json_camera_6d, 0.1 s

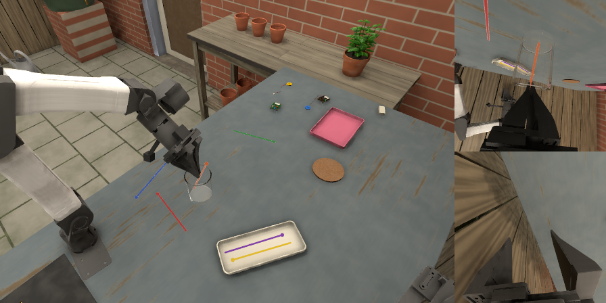R 278 304 406, 1 69 72, -62 -56 55, 75. L -78 57 695, 68 71 16, 52 -63 58, 2. Camera 1452, -3 -69 -72
{"right": {"position": [0.278, 0.304, 0.406], "rotation": [-0.787, 0.452, -0.421, -0.617, -0.560, 0.552], "gripper": 0.075}, "left": {"position": [-0.078, 0.057, 0.695], "rotation": [-0.513, 0.319, 0.797, 0.517, -0.626, 0.583], "gripper": 0.002}}

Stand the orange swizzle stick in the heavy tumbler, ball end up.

{"right": {"position": [0.278, 0.304, 0.406], "rotation": [-0.786, 0.452, -0.421, -0.618, -0.560, 0.552], "gripper": 0.075}, "left": {"position": [-0.078, 0.057, 0.695], "rotation": [-0.514, 0.319, 0.797, 0.517, -0.626, 0.584], "gripper": 0.024}}
